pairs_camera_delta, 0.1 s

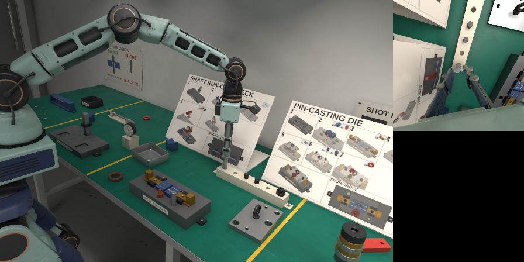R 106 65 1055, -4 91 42, -20 40 -90, 30. Base. Camera 601, 5 -91 -42

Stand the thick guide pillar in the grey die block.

position x=-1 y=+15 z=+7 rotation rx=-0.1 ry=+0.0 rz=+0.0 | base forward=+0 left=+0 turn_left=+0.0
